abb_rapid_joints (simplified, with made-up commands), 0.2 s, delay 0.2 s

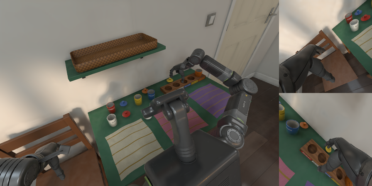R joints 134 69 -78 98 88 -82 19, 597 -361 872, 1 0 -100, 98 19 1, 80, tips 15 -1 124, 24 94 125, 6 94 125, -10 40 66, -21 39 60. L joints 152 92 -68 120 101 -108 30, 384 411 923, 0 0 -100, -100 0 0, 96, tips 15 12 123, 21 -106 124, 4 -106 125, -13 -107 122, -28 -104 102. Torso joints 41. Base. Camera 46 190 1416, 69 -30 -66, -48 -87 -10
T_ROB_R: MoveAbsJ [133.9,68.9,-78.2,97.9,88.4,-82.2,19.0], v10, fine, tool0;
T_ROB_R: g_MoveTo 80.0;
T_ROB_R: Set_thumb [14.5,-0.8,124.4];
T_ROB_R: Set_index [23.9,94.1,125.4];
T_ROB_R: Set_middle [6.3,94.2,125.4];
T_ROB_R: Set_ring [-9.8,39.9,65.9];
T_ROB_R: Set_little [-21.1,38.9,59.7];
T_ROB_L: MoveAbsJ [151.6,92.5,-68.0,120.4,101.1,-108.1,29.8], v10, fine, tool0;
T_ROB_L: g_MoveTo 96.0;
T_ROB_L: Set_thumb [15.1,12.0,123.1];
T_ROB_L: Set_index [21.1,-105.7,124.2];
T_ROB_L: Set_middle [4.0,-106.2,125.3];
T_ROB_L: Set_ring [-12.5,-106.9,121.5];
T_ROB_L: Set_little [-28.1,-104.4,102.2];
Set_torso [41.1];
Set_base [0.0,0.0,0.0];

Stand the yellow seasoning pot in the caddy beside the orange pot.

T_ROB_R: MoveAbsJ [132.3,60.3,-77.2,103.3,86.6,-82.0,29.3], v300, fine, tool0;
T_ROB_R: g_MoveTo 80.2;
T_ROB_R: Set_thumb [14.6,0.0,124.4];
T_ROB_R: Set_index [23.9,93.9,125.3];
T_ROB_R: Set_middle [6.3,94.1,125.4];
T_ROB_R: Set_ring [-9.9,39.9,65.7];
T_ROB_R: Set_little [-20.8,38.8,59.8];
T_ROB_L: MoveAbsJ [151.5,92.6,-68.2,120.5,101.0,-107.9,29.8], v10, fine, tool0;
